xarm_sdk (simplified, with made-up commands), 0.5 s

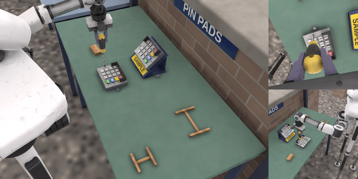R 664 259 203, 1 -1 -100, 91 -41 1, 31. Base. Camera 99 -559 913, 47 49 -73, 73 -69 1
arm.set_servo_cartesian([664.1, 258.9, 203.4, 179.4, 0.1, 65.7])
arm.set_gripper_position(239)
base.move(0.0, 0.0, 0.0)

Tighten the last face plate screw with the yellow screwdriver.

arm.set_servo_cartesian([664.1, 258.1, 200.1, 179.4, 0.5, 98.0])
arm.set_gripper_position(165)
base.move(0.1, -0.1, 0.0)
